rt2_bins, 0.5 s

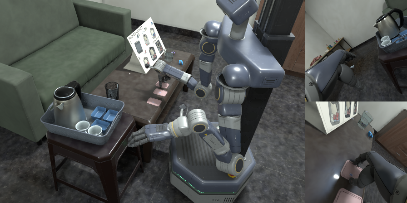R 297 -457 415, 1 0 -100, -41 -91 0, 46, tips 15 16 124, 23 76 125, 6 78 125, -10 40 60, -21 39 55. L 420 349 700, 41 0 -91, -91 0 -41, 96, tips 15 12 123, 21 -106 124, 4 -106 125, -13 -107 122, -28 -104 102. Base. Camera 425 1016 1477, -3 -77 -64, -100 2 3

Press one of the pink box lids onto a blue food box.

0 146 142 188 121 121 147 174 128 131 128 128 127 128 128 126 128 128 129 127 128 129 126 128 128 128 128 128 128 0 128 128 128 128 128 128 128 128 128 128 128 128 128 128 128 128 128 128
